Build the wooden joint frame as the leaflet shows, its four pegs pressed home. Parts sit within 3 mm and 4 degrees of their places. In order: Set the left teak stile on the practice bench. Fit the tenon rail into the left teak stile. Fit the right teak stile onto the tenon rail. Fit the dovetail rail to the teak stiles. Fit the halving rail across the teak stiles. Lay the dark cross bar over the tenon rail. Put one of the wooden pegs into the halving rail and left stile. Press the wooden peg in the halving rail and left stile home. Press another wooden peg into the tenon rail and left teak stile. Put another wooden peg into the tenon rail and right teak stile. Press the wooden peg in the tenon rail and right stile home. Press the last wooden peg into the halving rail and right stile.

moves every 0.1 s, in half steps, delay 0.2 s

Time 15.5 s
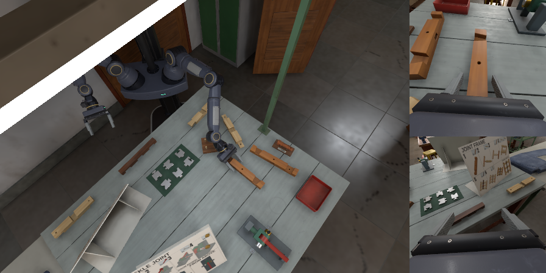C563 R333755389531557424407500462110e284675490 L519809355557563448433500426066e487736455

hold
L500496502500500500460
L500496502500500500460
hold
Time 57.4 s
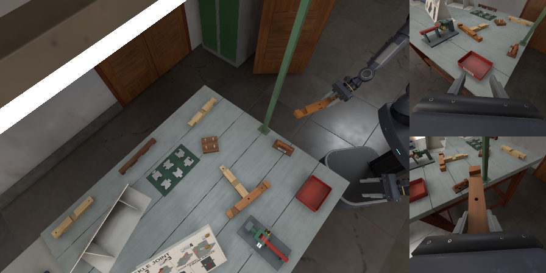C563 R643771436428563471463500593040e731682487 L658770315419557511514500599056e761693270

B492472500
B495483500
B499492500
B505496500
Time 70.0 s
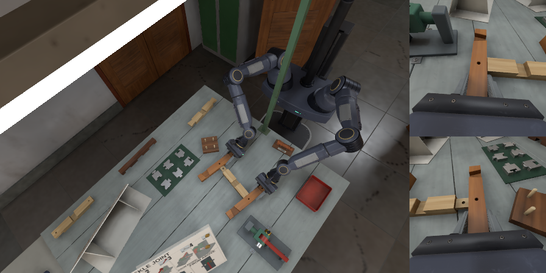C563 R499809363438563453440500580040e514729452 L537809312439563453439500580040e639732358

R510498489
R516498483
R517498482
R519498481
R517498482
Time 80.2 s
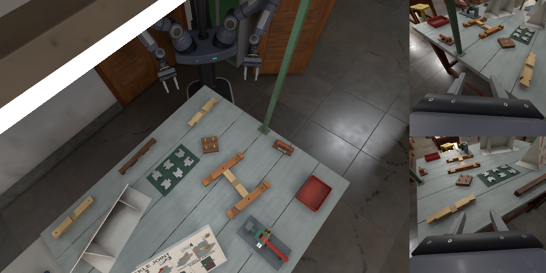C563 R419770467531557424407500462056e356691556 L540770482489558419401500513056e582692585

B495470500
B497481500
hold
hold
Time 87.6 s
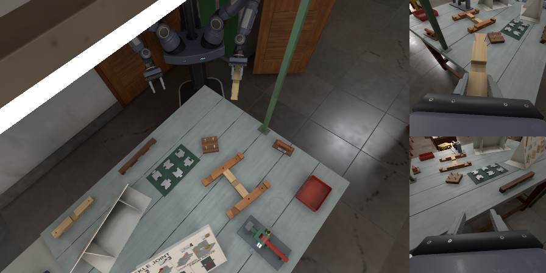C563 R400770468531557424407500462056e337691558 L522771484489563423401500514040e555685584

B513476500
B517468500
B521461500
B525455500
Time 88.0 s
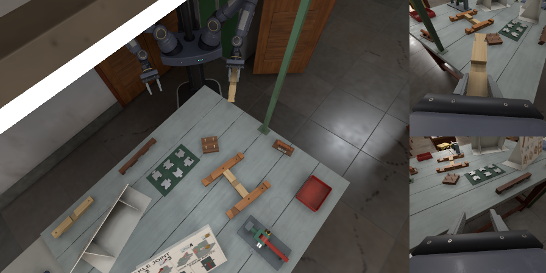C563 R394770463531557424407499462056e332691554 L515771479489563423401500514040e550685580

B528449500
B531444500
B533440500
B534438500
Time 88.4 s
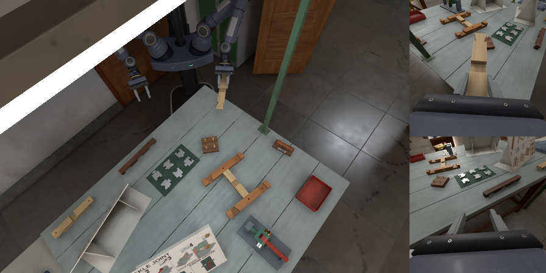C563 R376770450531557424407500462056e315691542 L497771466489563423401500514040e533685568

B535436500
B536435500
B534437500
B534437499
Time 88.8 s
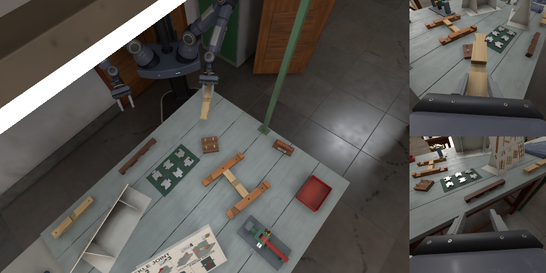C563 R351770433531557424407500462056e291691525 L473771449489563423401500513040e509685551

B532440500
B531444500
B528450500
B524457499
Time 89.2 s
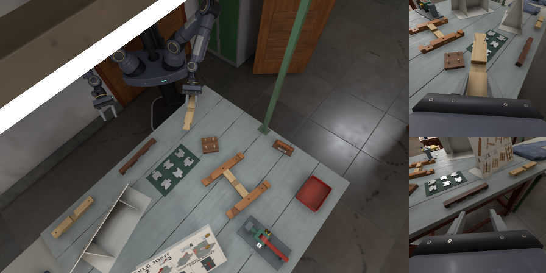C563 R328770416531557424407500462056e268691508 L450771432489563423401500514040e486685535

B520463500
B516471500
B512478500
B507487500
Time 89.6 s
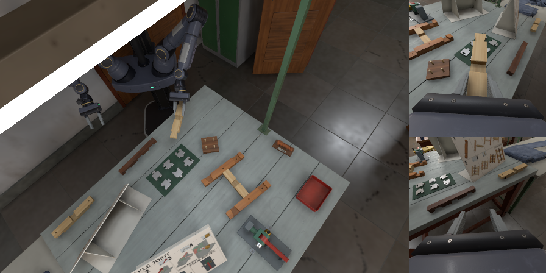C563 R312770405531557424407500462056e250691496 L433771421489563423401500514040e469685522

B504493500
B509496500
B520495500
B535491500
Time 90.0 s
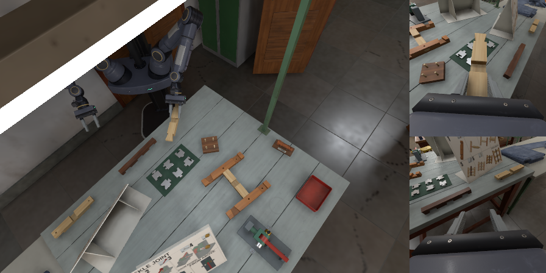C563 R307770402531557424407500462056e244690491 L429771417489563423401500514040e462685518

B547487500
B556485501
B560484501
B560484501
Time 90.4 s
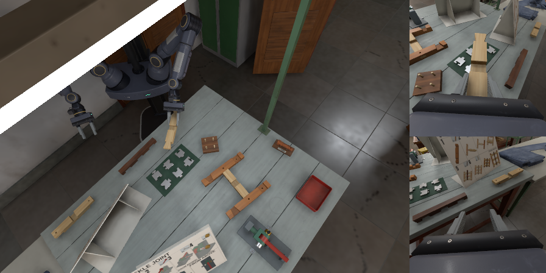C563 R305770386531557424407500462056e243691478 L427771402489563423401500514040e461685505

B558484500
B551486500
B541489500
B529492500
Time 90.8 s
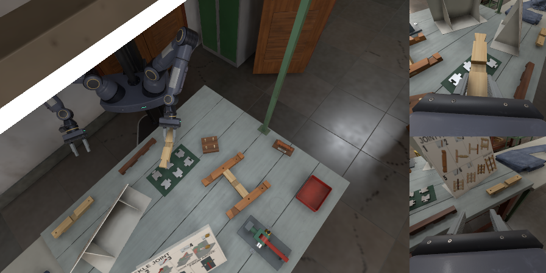C563 R302770360531558424407500462056e239691452 L423771376489563423401500514040e457685479

B516496500
hold
hold
hold
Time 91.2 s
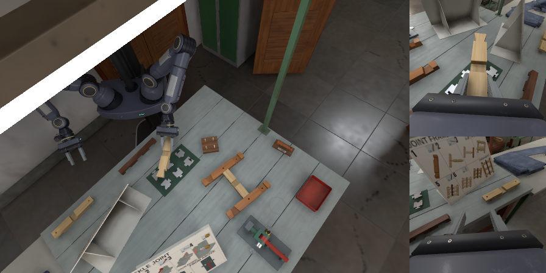C563 R300770349531557424407500462056e237690440 L422771366489563423401500513040e455685467

hold
L510502492500496500500
L522506487500492500500
L543512473500486500500
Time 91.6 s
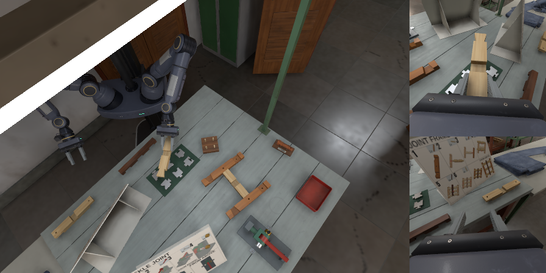C563 R300770350531557424407500462056e237691439 L422771366490563423401500513040e455685466

L563518459498480500500
L578522448498476500500
L585526444498472500500
L587526444500472500500
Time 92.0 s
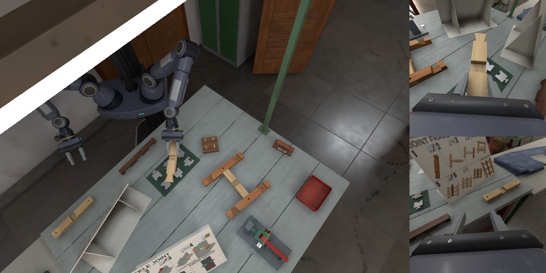C563 R300770350531557424407500462056e237691439 L432774359498563422400500502040e458688462

L587526442500470500500
L590526441500470500500
L587526442498470500500
L589524443498472500500
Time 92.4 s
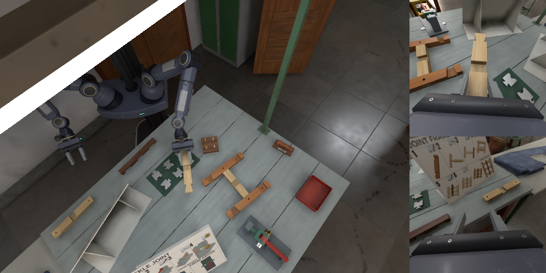C563 R300770350531557424407500462056e237690439 L450780346514563424402500482040e461696453

L587524442498472500500
L587524444498470500500
L587526444500470498500
L587524444500472498500
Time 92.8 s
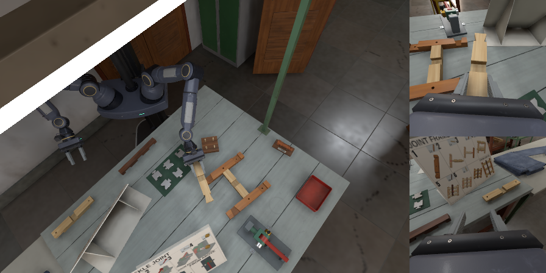C563 R300770350531557424407500462056e237690439 L469786334529563428408499462040e462705442

L585526446498472500500
L568532456498476500500
L550538471498482500500
L526532486
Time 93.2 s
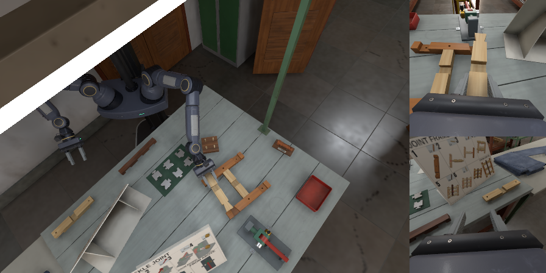C563 R300770350531557424407500462056e237690439 L486793322543563436417500444040e460715430

R499498504 L509526496
L500510500
hold
L500496502
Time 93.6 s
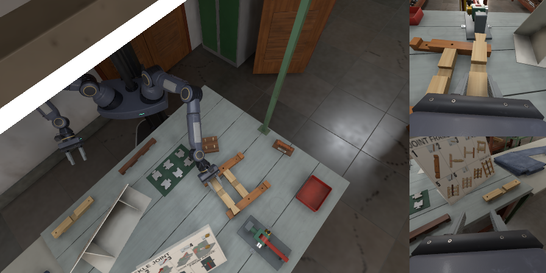C563 R300770350531557424407500462056e237690439 L491800319547563438420500440040e459724424

hold
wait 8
L500502502500498498500
L500508500
hold
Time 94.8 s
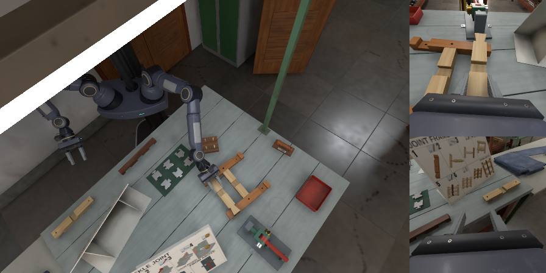C563 R300770350531557424407500462056e237690440 L491800319547563438420500440040e459725424

hold
hold
L499500504
L499502504
hold
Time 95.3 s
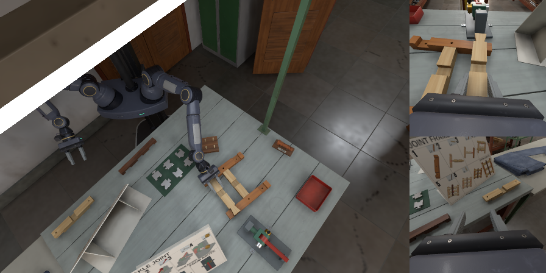C563 R300770350531557424407500462056e237690440 L491801318548563439421500439040e459726423

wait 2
L500500502
L500502502
L500508502
L500510502
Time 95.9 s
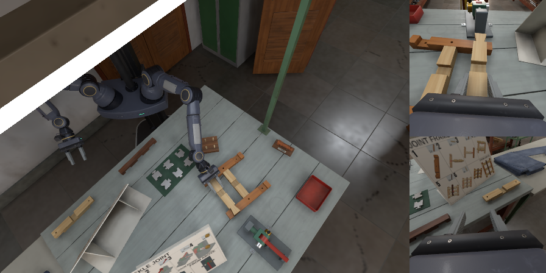C563 R300770350531557424407500462056e237690440 L491802319548563439421500439040e459726423

hold
hold
hold
L498502501
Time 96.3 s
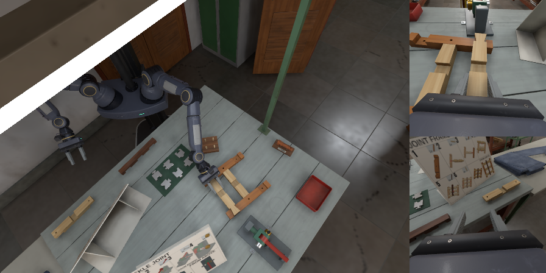C563 R300770350531557424407500462056e237690440 L491804319548563439421500439040e459727422

L498506501
L498510501
L500510502
L500514502
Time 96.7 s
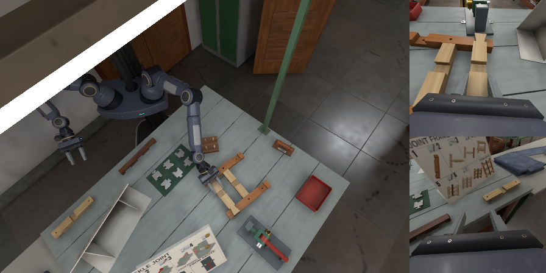C563 R300770350531557424407500462056e237690440 L491805318548563439421500439040e459728422

L500516502
L500514502
L500510502
hold
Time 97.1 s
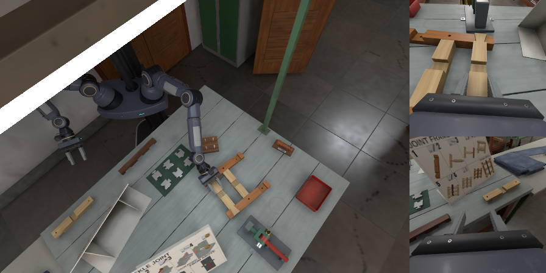C563 R300770350531557424407500462056e237690440 L491809318548563439421500439040e459730422

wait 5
L500502502500500500516
hold
hold
hold
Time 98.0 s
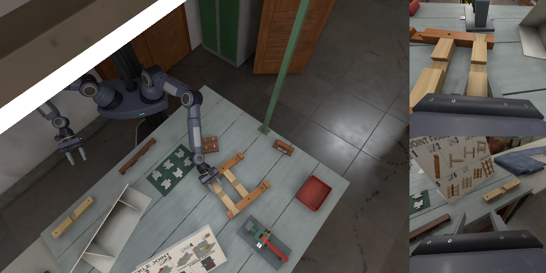C563 R300770350531557424407500462056e237690439 L491809318548563438421500439040e459731421

hold
hold
R498500500500502500510 L497490503
R499502496 L497480505
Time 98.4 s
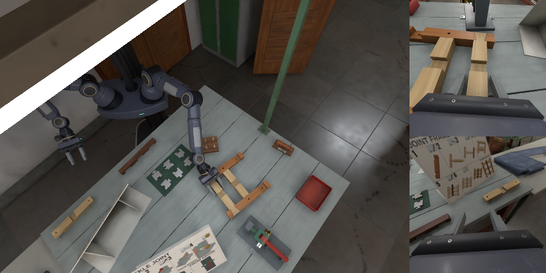C563 R300770350531557424407500462056e237690439 L491810318548563439421500439056e459732421

R498504489500506500500 L491460510
R498508483500512500500 L485438519
R498512473500516500500 L470428532500506500500
R498516465502520500500 L447440549500514500500e515434551
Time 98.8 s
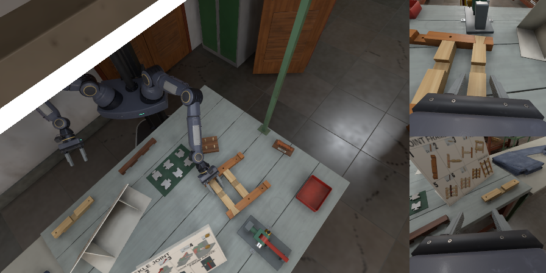C563 R300771348528558423406500465066e237691438 L490805320548563438421500439056e459728422

R497518460502524499500 L429466559500522500500
R498520456502526499500 L415486564500530500500
R496522456502528500500 L411498565502534500500
R496520456502528500500 L408502567502536500500
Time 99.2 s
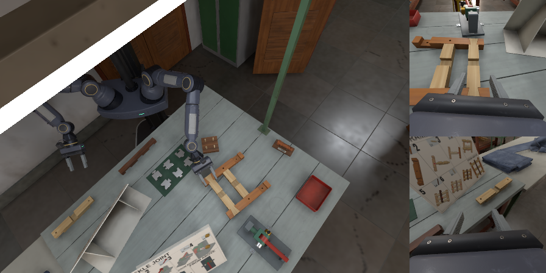C563 R300775340517558421402501480066e239695429 L479794330541562433414501448056e462715432

R498520456500526500500 L406502566500536502500
R498520456500526500500 L404502568500536502500
R498522456502526500500 L406502568500536500500
R495520458502526500500 L408502567500536500500
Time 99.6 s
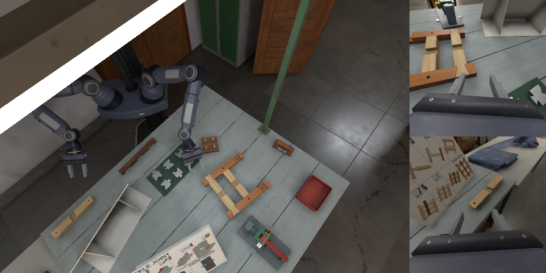C563 R299779331502559419400501499066e243702416 L460795343523563425404500471056e466709444

R495520458502528500500 L408504569500536502500
R497518458500526500500 L408502567500536502500
R497520458500526500500 L408502567500536500500
R495522458502526499500 L406500568500536500500
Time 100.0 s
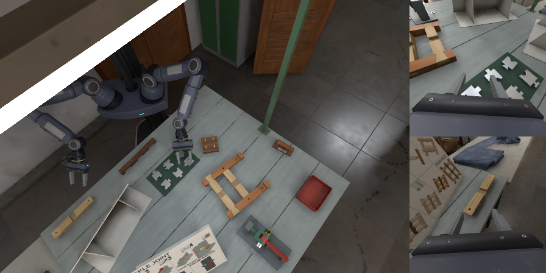C563 R299784321486560422402500518066e249709405 L441795357503563422400500496056e470709454

R497520458502526499500 L408500569500536500500
R497520460502526500500 L410502569500534500500
R499520459500526500500 L407502571501536502500
R499520459500526500500 L407500571501536502500
